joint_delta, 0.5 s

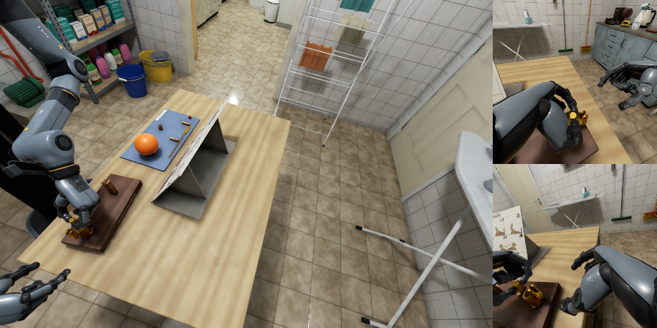R joints 27 29 -30 70 89 -51 -2, 590 -88 893, -32 70 -64, 93 35 -9, 40, tips 17 7 124, 27 85 125, 6 44 75, -13 40 67. L joints 6 21 -44 100 -1 -51 85, 521 12 896, 6 -57 -82, -95 -30 14, 3, tips 17 -31 107, 25 -57 109, 6 -45 63, -14 -42 56. Torso joints 804. Base. Camera 978 66 1510, -27 56 -78, 81 57 13

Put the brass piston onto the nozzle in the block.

R500500500500500500500501t500500500i500500500m500500500r500500500 L501494501476508522499497t501496498i500505498m500500500r500500500 B500500500
